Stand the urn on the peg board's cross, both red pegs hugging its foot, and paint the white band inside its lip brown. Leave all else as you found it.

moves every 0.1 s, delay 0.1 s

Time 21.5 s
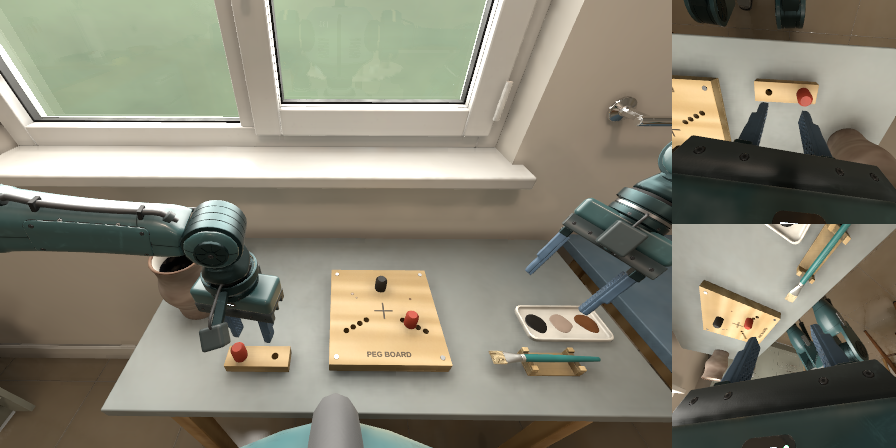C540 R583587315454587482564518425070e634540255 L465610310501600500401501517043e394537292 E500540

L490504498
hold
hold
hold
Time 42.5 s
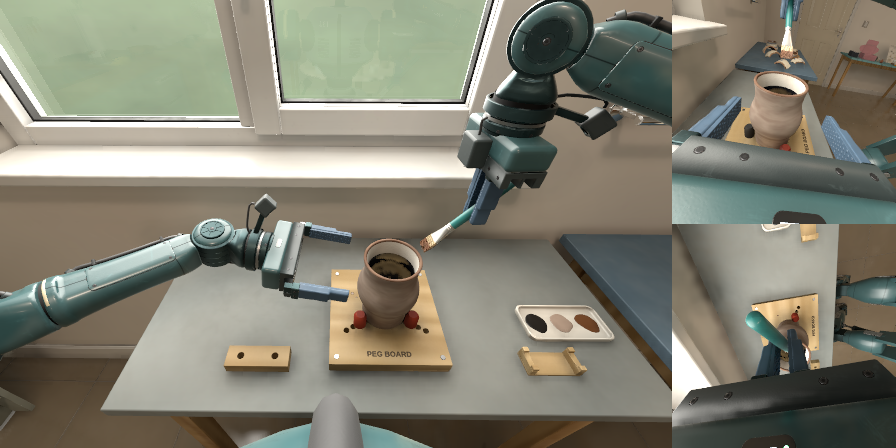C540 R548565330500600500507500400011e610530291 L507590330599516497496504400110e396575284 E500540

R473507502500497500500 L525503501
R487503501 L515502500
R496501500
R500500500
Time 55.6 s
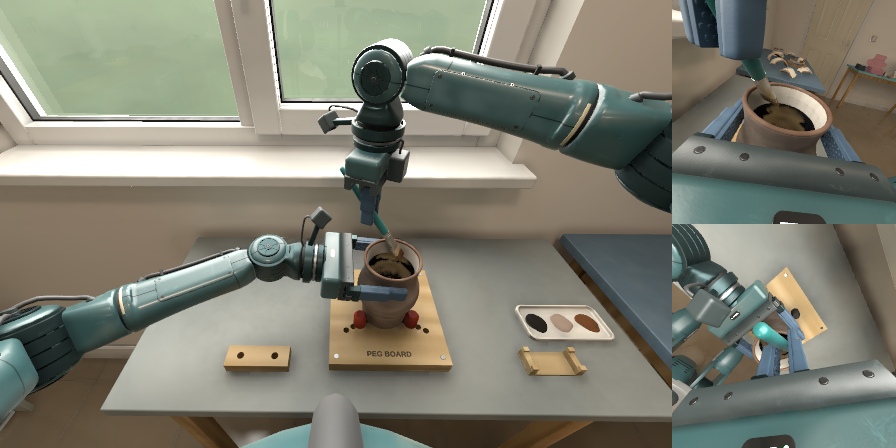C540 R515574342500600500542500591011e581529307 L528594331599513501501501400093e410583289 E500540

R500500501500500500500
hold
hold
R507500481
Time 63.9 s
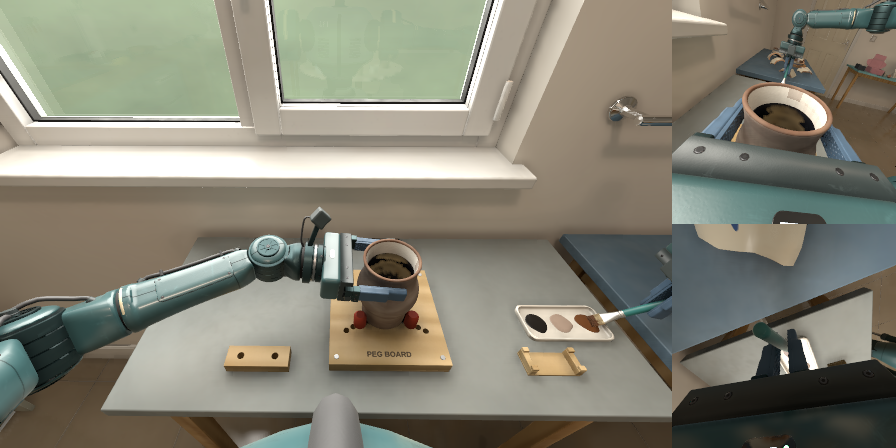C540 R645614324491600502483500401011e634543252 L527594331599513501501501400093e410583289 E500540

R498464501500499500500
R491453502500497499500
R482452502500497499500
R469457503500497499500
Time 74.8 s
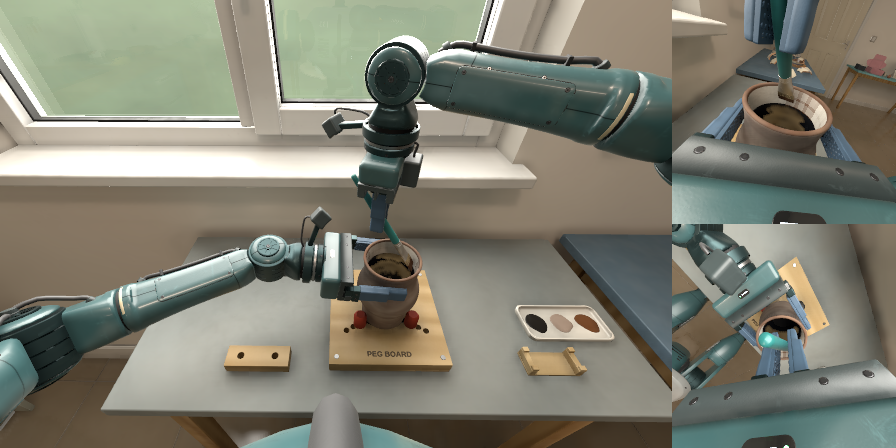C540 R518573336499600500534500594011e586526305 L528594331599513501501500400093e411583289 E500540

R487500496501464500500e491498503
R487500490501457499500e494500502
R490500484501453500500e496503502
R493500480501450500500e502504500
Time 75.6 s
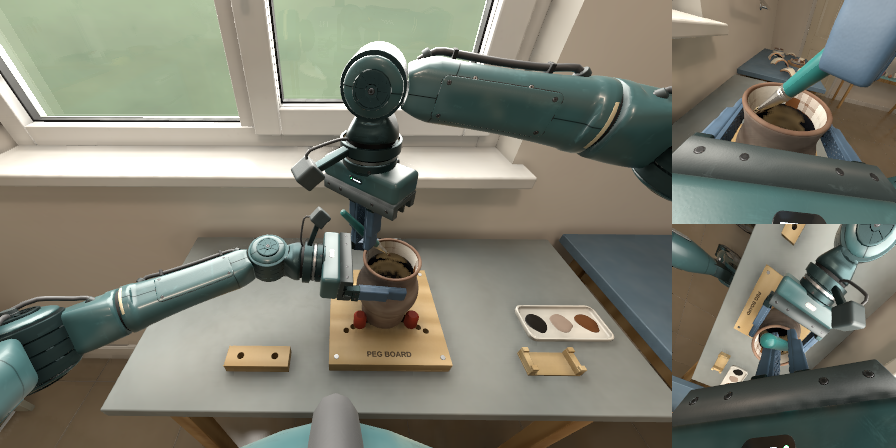C540 R511573326501600500427500568011e583528306 L527594331599513501501501400093e410583289 E500540

R516499483500449501500
R518499486500449501500e520505492
R520500488500449501500e523504490
R522500491499449501500
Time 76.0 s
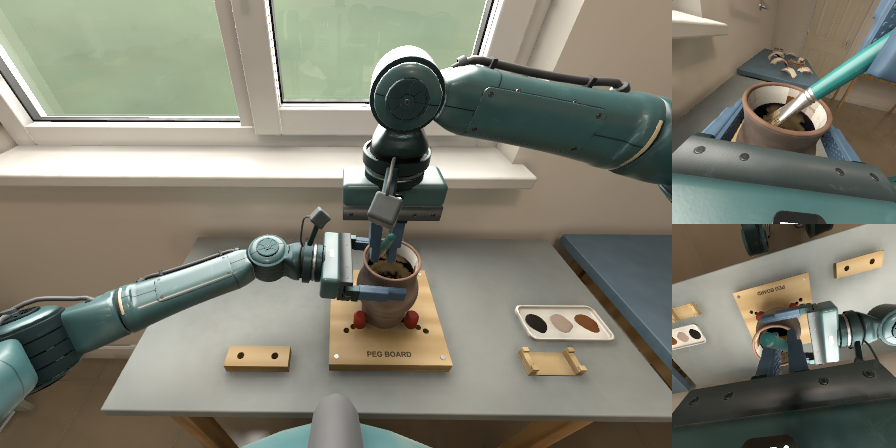C540 R518573318501600501400501493011e591531304 L527594331599513501501501400093e410583289 E500540

R523500493499452501500
R522500495499464501500
R519500496499477500500
R511500498500490500500
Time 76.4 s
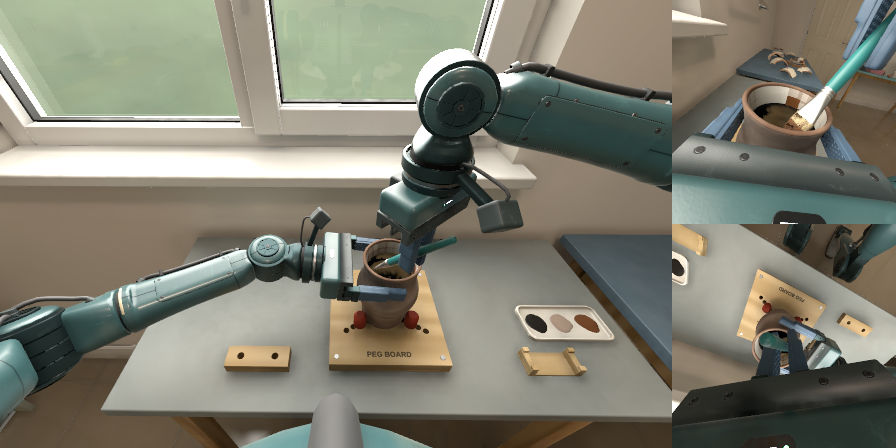C540 R528573315500600501425500434011e600534299 L527594331599513501501501400093e410583289 E500540

R504500500500497500500
hold
hold
R498498521
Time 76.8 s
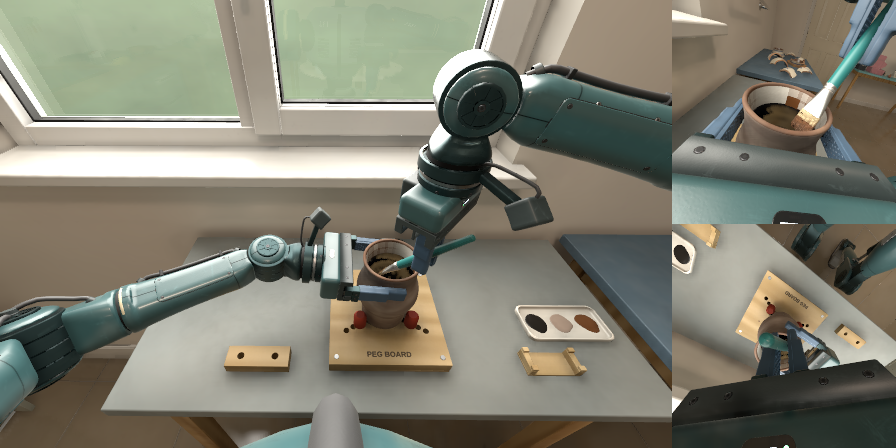C540 R531573315500600500431500427011e602534298 L527594331599513501501501400093e410583289 E500540

R496497540500501500500
R500498533500504500500e492497505
R506499513501508500500
R510499501502516500500
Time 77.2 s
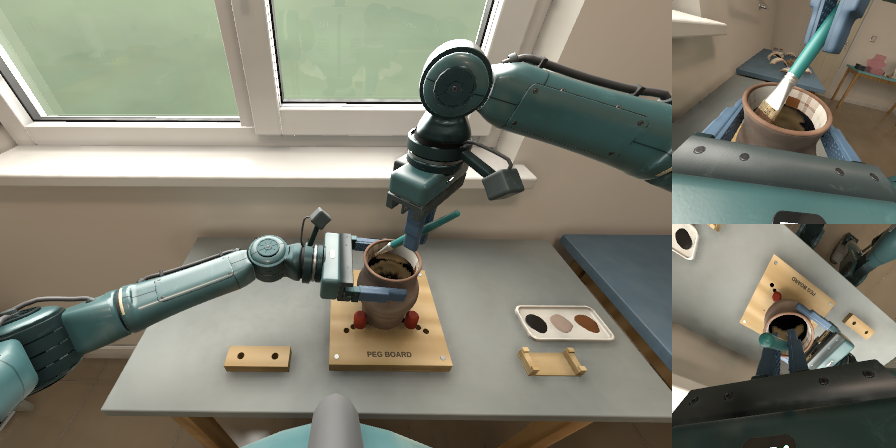C540 R530573326500600499430499429011e599534300 L528594331599512501501500400093e411583289 E500540

R508501496501523500500
R505500491501530500500
R501500487500536499500
R495500485500543499500e500493499
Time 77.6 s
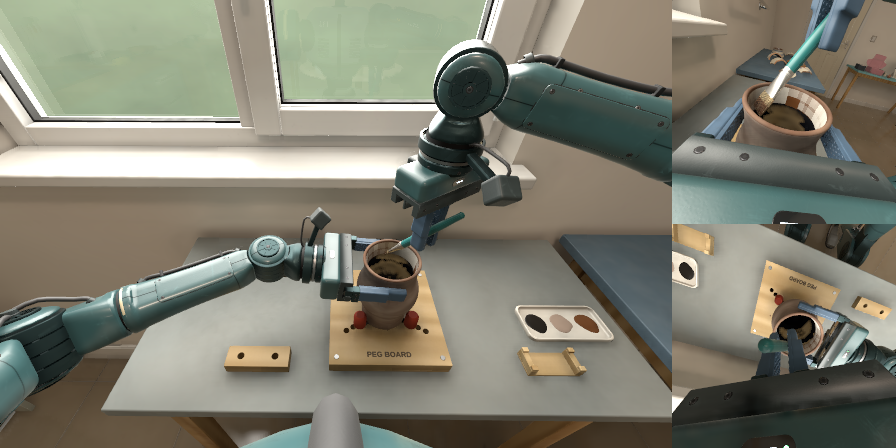C540 R533572324499600500412499453011e602534298 L527594331599513501501500400093e411583289 E500540

R489500485500548499500e495491502
R485500486500549499500e490491505
R482500488500549499500e487491507
R479500493500550499500e483491509
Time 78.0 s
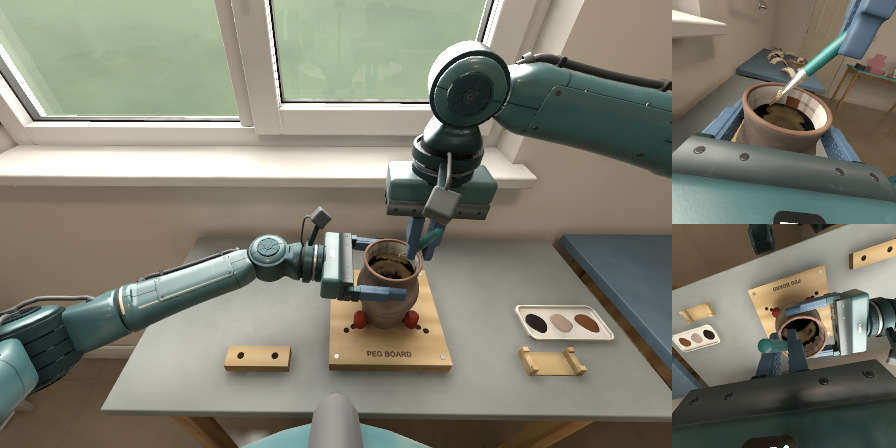C540 R529572318499600501401499516011e600531299 L528594331599513501501501400093e410583289 E500540

R477500497500550499500e480491510
R477501502499549500500e480491509
R478501507499549500500
R481501512499549500500
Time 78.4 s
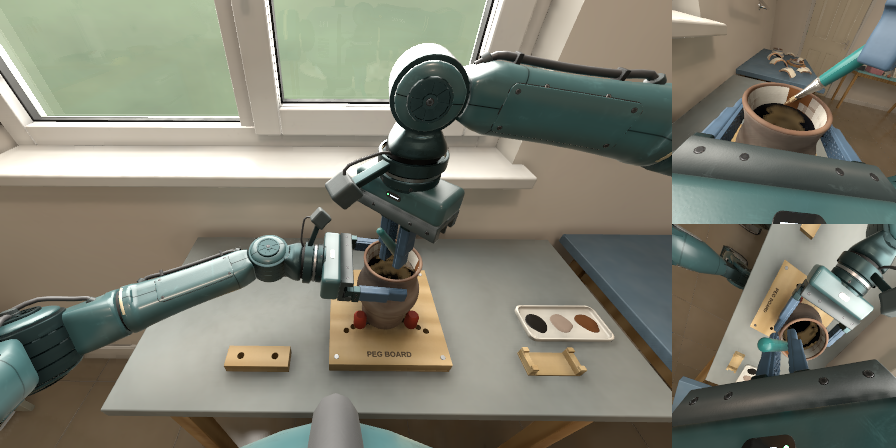C540 R519572317500600501436499577011e593527302 L528594331599512501501501400093e411583289 E500540

R482500515500550500500
R485500517500549500500e483492505
R488500519499549500500e484492504
R493500522499549500500e487494503
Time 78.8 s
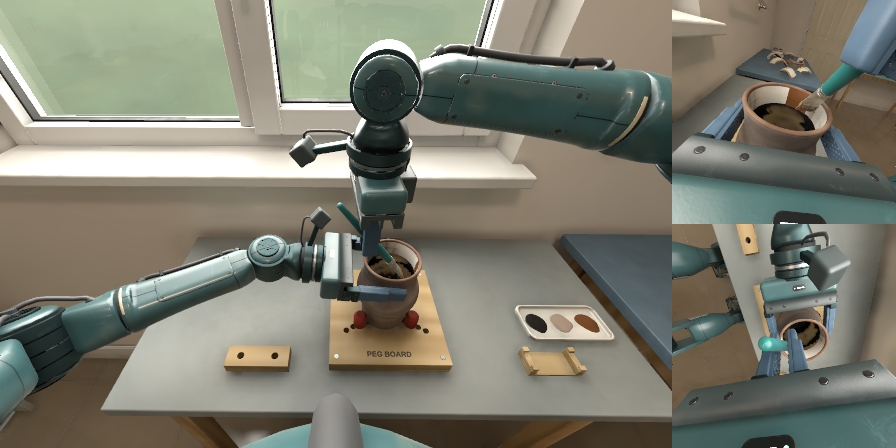C540 R512572323500600501502499600011e585524305 L527594331599513501501501400093e410583289 E500540

R496500523500550500500e490495502
R501500523500550501500e494496501
R505500523500549501500e497496500
R509500521500549501500
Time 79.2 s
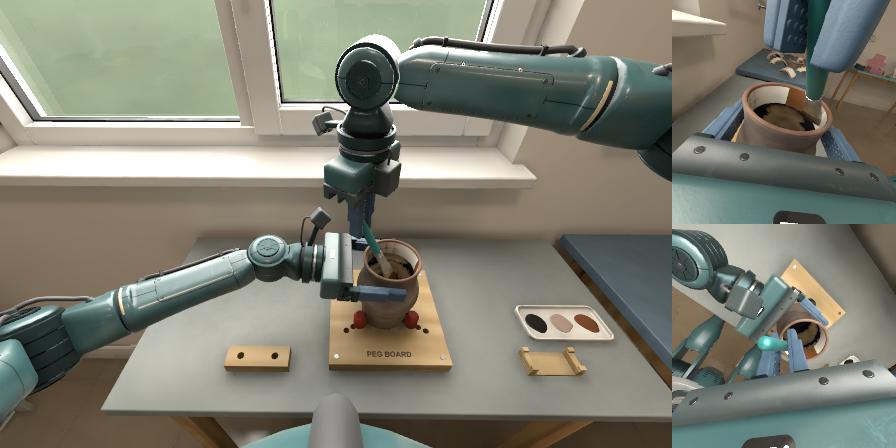C540 R511572333500600501567499574011e580522306 L527594331599513501501501400093e410583289 E500540

R512500519500549500500
R515500516500549500500
R518500514500550501500
R520500510501549501500e515495493
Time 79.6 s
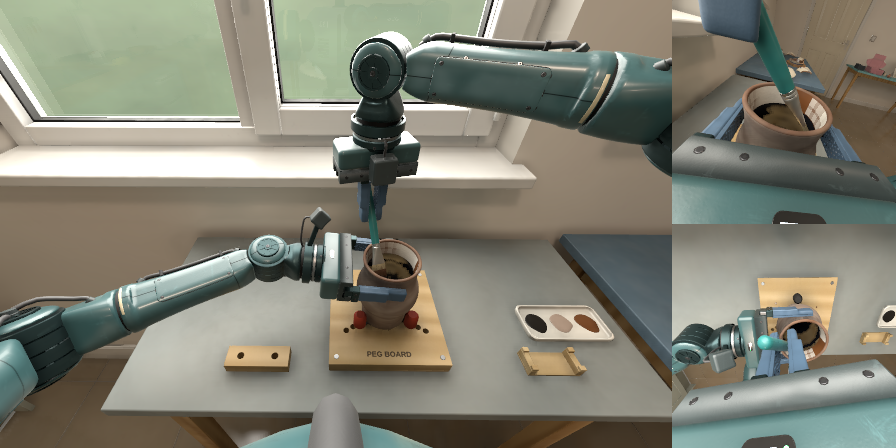C540 R516572341501600500599499512011e581521306 L527594331599513501501500400093e410583289 E500540

R522500507501550501500e516493492
R523499503500550501500e518494491
R523499499500550501500e519495490
R522500494501549501500e521496489
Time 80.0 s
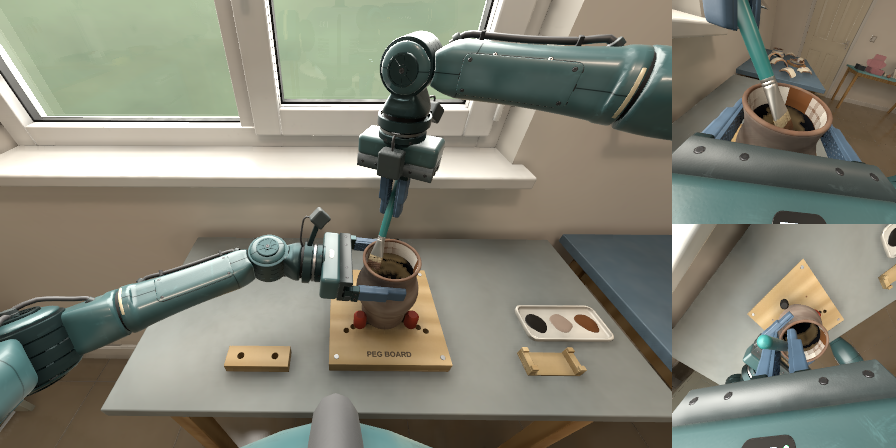C540 R525572344501600500583500444011e587519303 L527594331599513501501500400093e410583289 E500540

R521500491501549501500e522495487
R521500487501550501500e522494486
R520500486501548500500e521495485
R517499486501536500500e518497487
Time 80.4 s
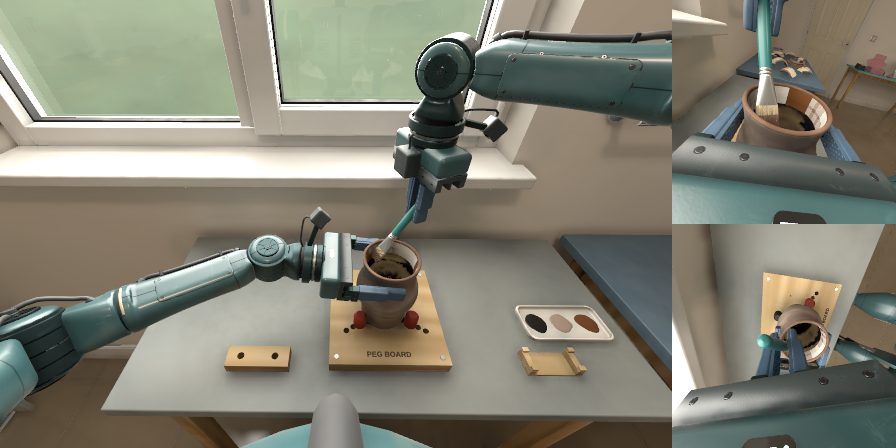C540 R534573340500600500527500404011e596517298 L527594331599513501501501400093e410583289 E500540

R514499488501522500500e516498488
R509499492501510500500e509498493
Re503499497
R500500499499500500500
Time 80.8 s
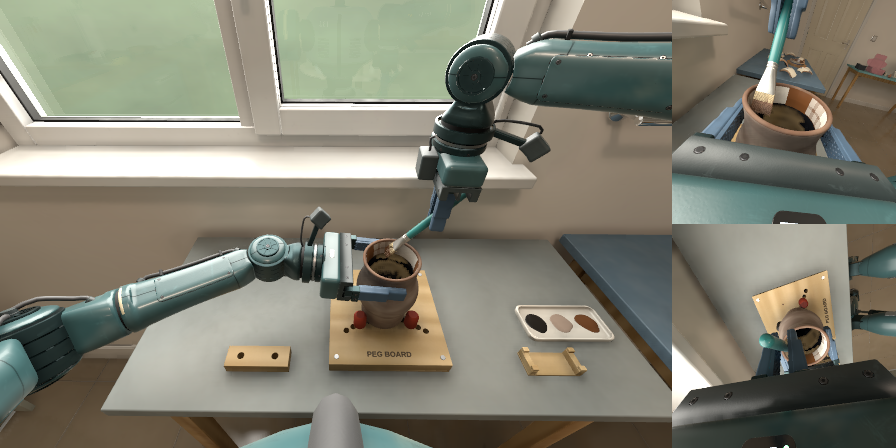C540 R540572336500600501491501400011e603516293 L527594331599513501501501400093e410583289 E500540

hold
R500500500
R500498499
R502485494
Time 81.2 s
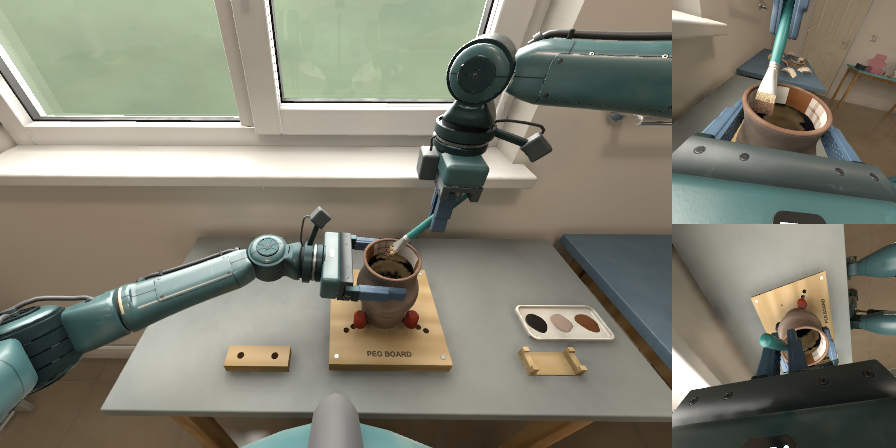C540 R540572335500600500490500401011e603516293 L527594331599513501501501400093e410583289 E500540

R505470488500500501500
R514462484500501502500
R525464484500501502500
R539476488500501502500
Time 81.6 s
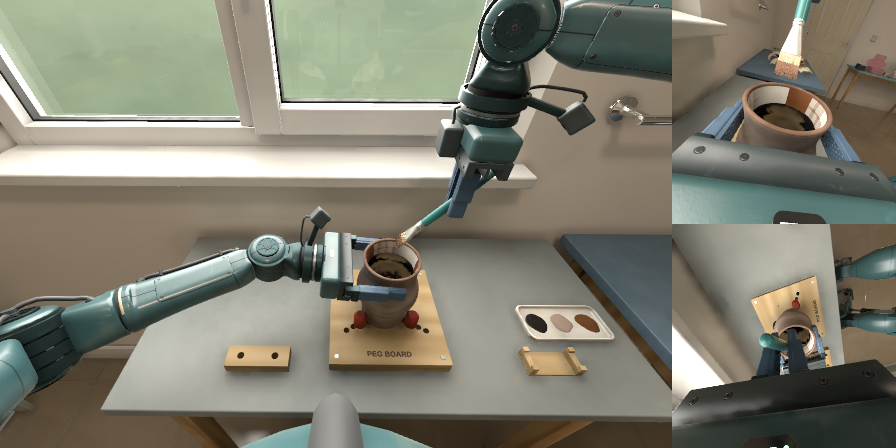C540 R545560330498600501489501401011e606513289 L527594331599513501501501400093e410583289 E500540

R550490493500501502500e532508469
R555499496500502503500e531512468
R555503497
R554508497500501502500
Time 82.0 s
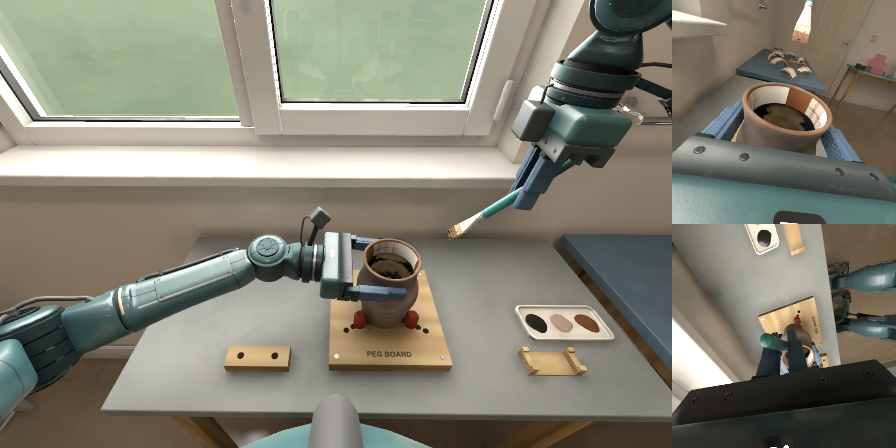C540 R565556327494600501487500401011e619516276 L527594331599513501501501400093e410583289 E500540

R554513498
R552518498500501501500
R550522498501501501500
R549526497501501501500
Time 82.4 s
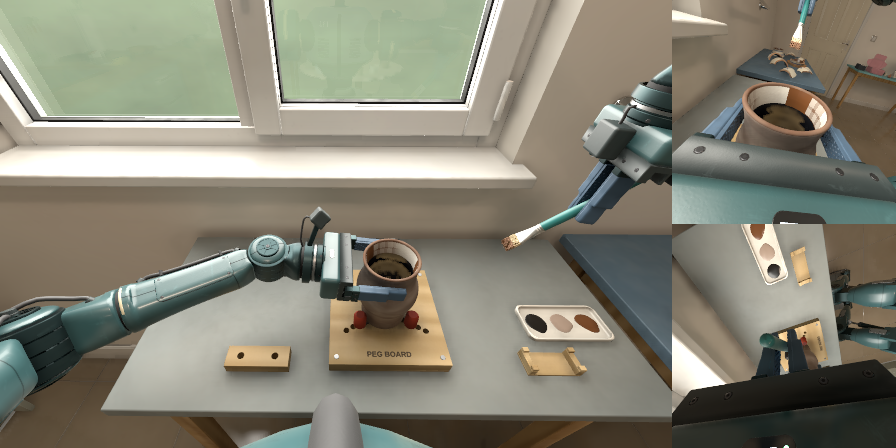C540 R588562326492600501486500401011e628525264 L527594331599513501501501400093e410583289 E500540

R548528497
R547528498500501501500
R547528498
R548529498
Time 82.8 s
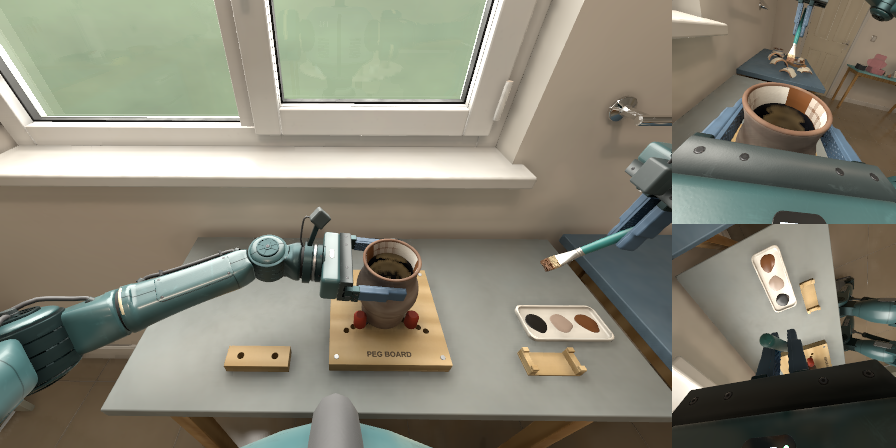C540 R608574325490599502485500401011e633533255 L527594331599513501501501400093e410583289 E500540

R547528498501501501500
R548528498
R548528498
R547528498500500500500
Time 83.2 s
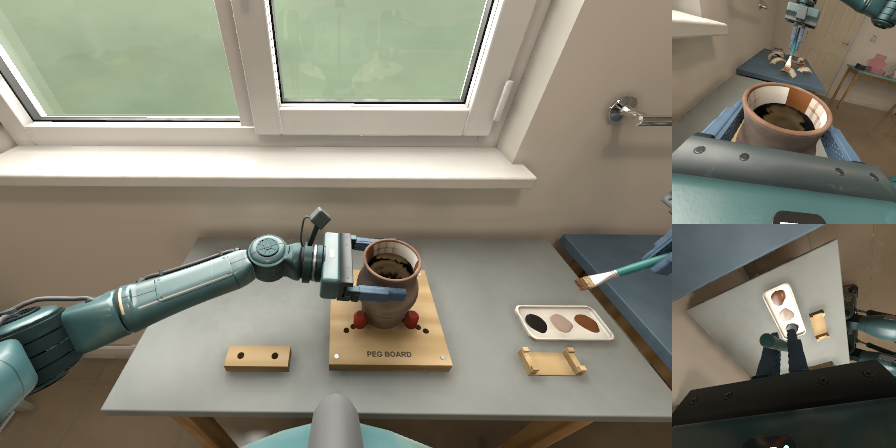C540 R628586325488599502484500401011e635537249 L527594331599513501501501400093e410583289 E500540

R546529498500501501500e499501502
R539530498e498500505
R528530499e499502507
R515528500e498503504
